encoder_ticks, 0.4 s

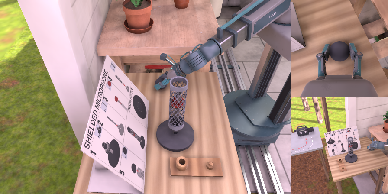R joints -16 75 51 53 -43 -55 -106, 695 55 27, 54 -43 -73, -62 -78 0, 55. Torso joints 588. Camera 974 859 794, -17 -68 -71, -96 29 -4
1863,2901,51,53,1559,1419,841,55,588

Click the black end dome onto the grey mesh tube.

1846,2984,45,46,1599,1376,748,46,588
